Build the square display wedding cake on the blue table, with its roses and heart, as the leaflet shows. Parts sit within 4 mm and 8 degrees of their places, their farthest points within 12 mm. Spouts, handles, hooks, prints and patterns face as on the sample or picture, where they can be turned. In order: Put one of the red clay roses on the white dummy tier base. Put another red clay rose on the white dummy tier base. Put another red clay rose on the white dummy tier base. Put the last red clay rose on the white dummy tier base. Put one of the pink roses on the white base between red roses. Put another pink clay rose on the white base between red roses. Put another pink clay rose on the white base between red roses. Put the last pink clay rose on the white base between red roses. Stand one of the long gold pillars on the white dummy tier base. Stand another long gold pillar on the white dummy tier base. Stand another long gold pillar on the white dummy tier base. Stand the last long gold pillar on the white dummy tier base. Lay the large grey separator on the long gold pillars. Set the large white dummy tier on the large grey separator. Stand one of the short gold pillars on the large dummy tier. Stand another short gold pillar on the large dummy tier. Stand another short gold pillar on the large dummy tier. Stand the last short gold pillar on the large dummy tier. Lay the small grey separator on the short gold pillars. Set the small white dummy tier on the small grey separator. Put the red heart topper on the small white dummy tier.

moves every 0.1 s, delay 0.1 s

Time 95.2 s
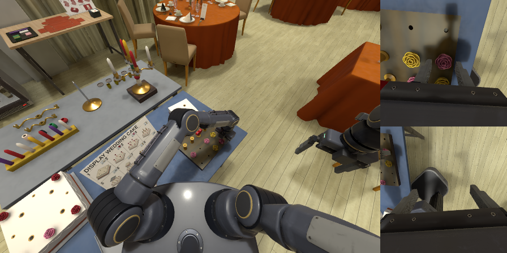C556 R606615293500600500584500445110e569536226 L550701359500600500572500430049e492601324 E499556

L499510499
L499509499
L499505499
L499502499
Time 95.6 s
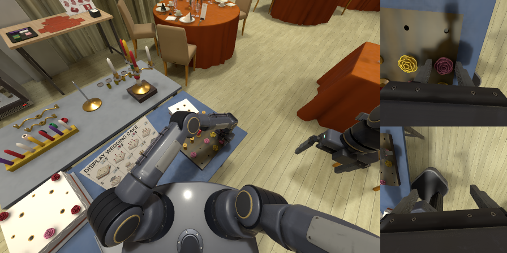C556 R606615293500600500584500445110e569536226 L550706359500600500572500430049e493605324 E499556

hold
L499499499500500500481
hold
L500499499
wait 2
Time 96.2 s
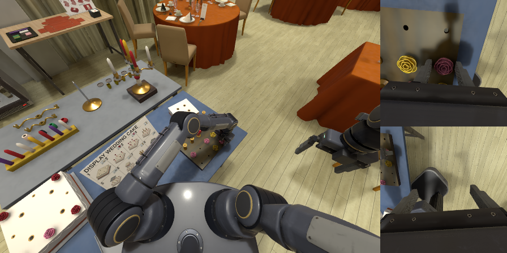C556 R606615293500600500584500445110e569536226 L550706359500600500572500430049e493605324 E499556

hold
hold
hold
L499496499500500500494
L499491499
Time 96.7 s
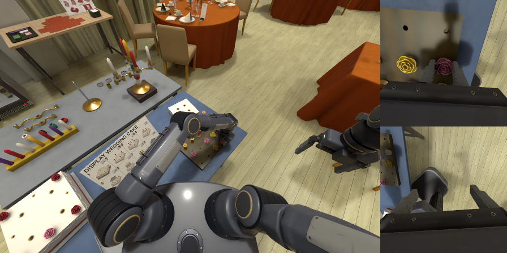C556 R606615293500600500584500445110e569536226 L550706359500600500572500430034e494605324 E499556

L499483500e495489501
L497476500e492485503
L488473502
L475472504
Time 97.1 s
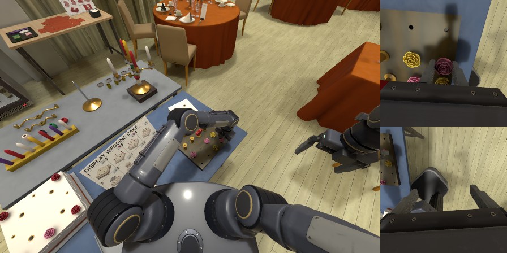C556 R606615293500600500584500445110e569536226 L549699359500600500572500430034e492601325 E499556

L460469506500497500500
L449467507500493500500
L441466507500488500500
L440467506499485500500
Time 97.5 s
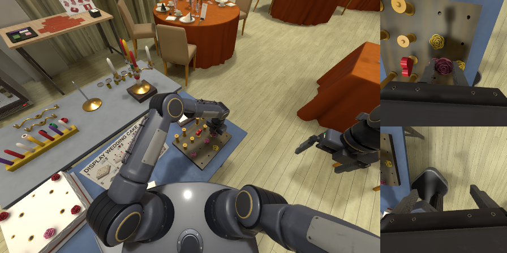C556 R606615293500600500584500445110e569536226 L532686362500600500576500435034e479586327 E499556

L439468504499484500500
L439469503500484500500
L438469501500483501500
L438469500500483501500e455470485
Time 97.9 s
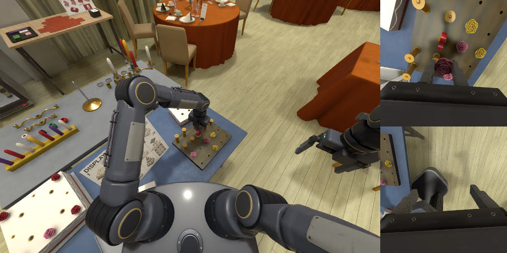C556 R606615293500600500584500445110e569536226 L508673364501600500589500454034e460569325 E499556

L438468498499483500500e455471481
L439469496499483500500e459473477
L439469494500483500500e462474472
L438469492500482501500e463475469
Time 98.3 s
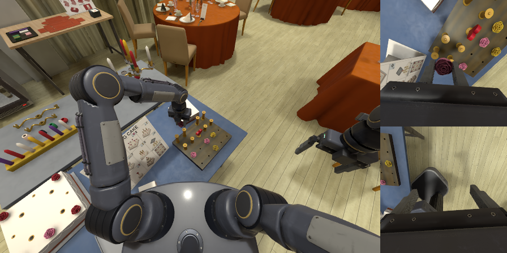C556 R606615293500600500584500445110e569536227 L482661363500600500597500477034e442557317 E499556

L438468490500482501500
L439468488499482500500
L440471485500482500500
L440473483500482500500
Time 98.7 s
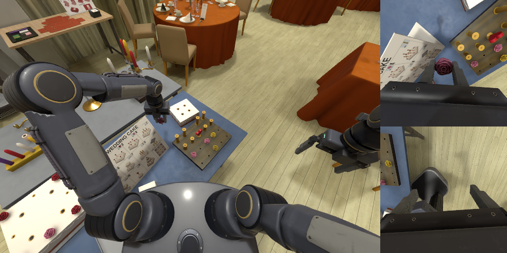C556 R606615293500600500584500445110e569536227 L457648359501600500600499503034e428547303 E499556

L438476480500481500500
L439482478499481500500
L437489474499480501500
L437494472500480501500
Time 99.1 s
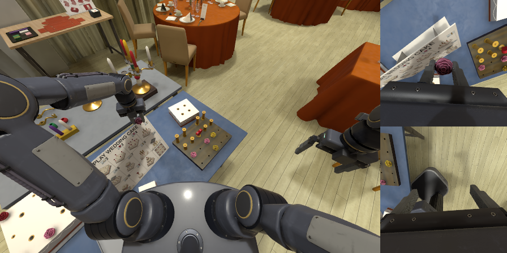C556 R606615293500600500584500445110e570536227 L432639351501600500595499530034e419540287 E499556

L439498469500480500500
L440499467500480500500
L442501465500480500500
L442504462500480501500
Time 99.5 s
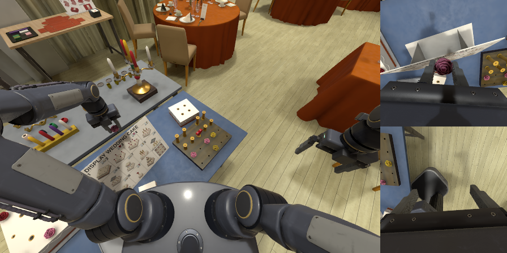C556 R606615293500600500584500445110e570536227 L407638338501600500583499556034e415537274 E499556

L446509461500481501500
L447515460499481500500
L451522460500482500500
L453528459500483501500
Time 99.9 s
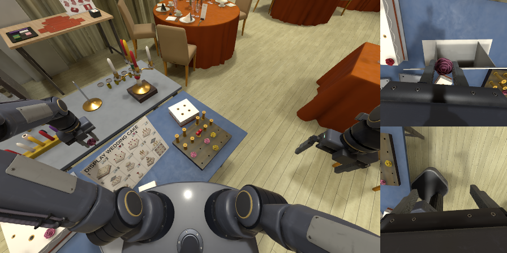C556 R606615293500600500584500445110e570536227 L384643322501600500564500577034e413536267 E499556

L455533458500484501500
L458534459500484500500
L460535458500484500500
L461535457500485501500
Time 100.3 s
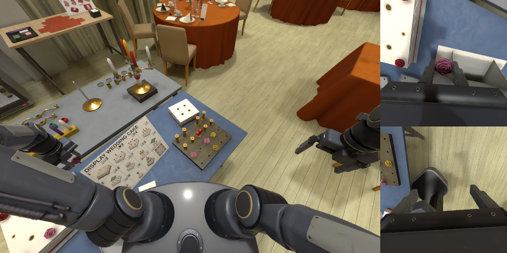C556 R606615293500600500584500445110e570536227 L366657305501600500544499590034e408540270 E499556

L463534457500485501500
L464533457500486500500
L470529462500491500500
L476523469
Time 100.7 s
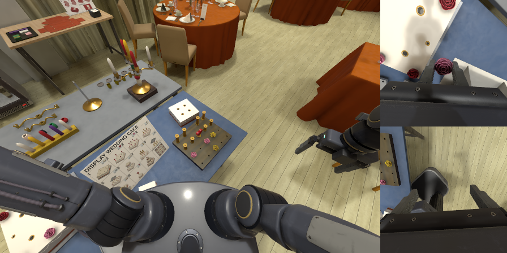C556 R606615293500600500584500445110e570536227 L351671287501600500525499597034e396548273 E498556

L484516478
L489510485
L495505493
hold
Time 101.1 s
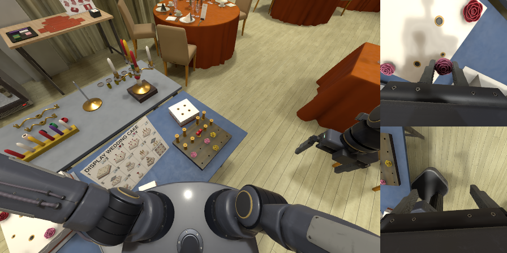C556 R606615293500600500584500445110e570536227 L345678279500600500524500597034e389555272 E499556

hold
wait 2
L501499500
L502499500
hold
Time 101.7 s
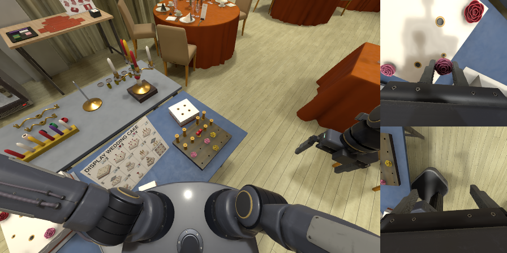C556 R606615293500600500584500445110e570536227 L345678279500600500524500597034e389555271 E499556

hold
hold
L501504500
L500508500
L500512500
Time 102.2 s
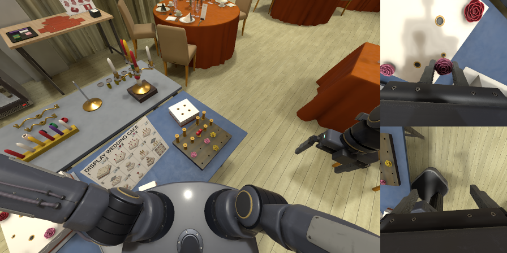C556 R606615293500600500584500445110e570536227 L345679279500600500524500597034e388555272 E499556

L500513500
L501513499
L501510499
L501510500
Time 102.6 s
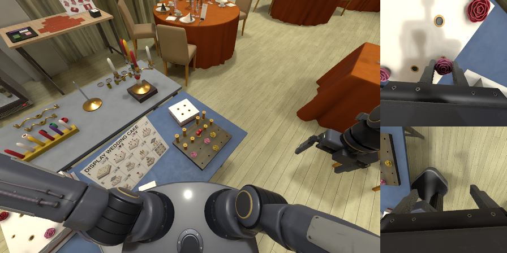C556 R606615293500600500584500445110e570536227 L345684279500600500524500597034e386559273 E499556

L501510500
L501511500
L501511500
L501509500
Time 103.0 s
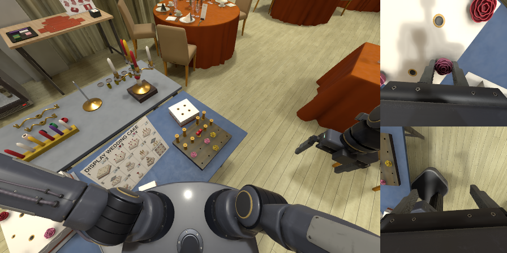C556 R606615293500600500584500445110e570536227 L345689279500600500524500597034e383561273 E499556

L501507500
hold
L501504500500500500500
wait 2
L501502500
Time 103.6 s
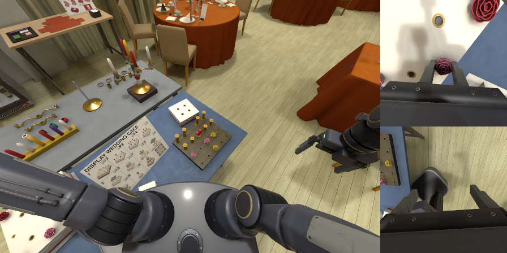C556 R606615293500600500584500445110e570536227 L344690279500600500524500597034e382563274 E499556

L501500500500500500515
hold
hold
hold
hold
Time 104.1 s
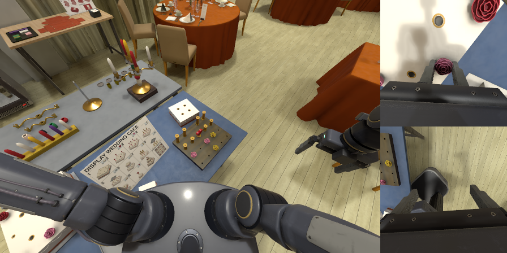C556 R606615293500600500584500445110e570536227 L345690279500600500524500597034e383563274 E499556

hold
L500498499
L500494499
L501490499
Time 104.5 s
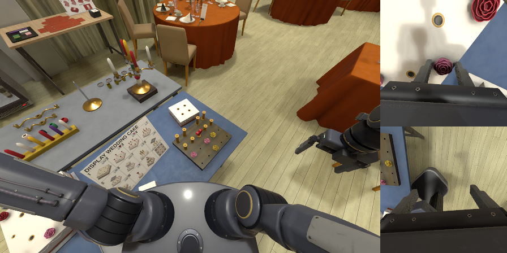C556 R606615293500600500584500445110e570536227 L345690279500600500524500597049e383563274 E499556

L501486500
L501483501
L505479505e511486496
L510475511
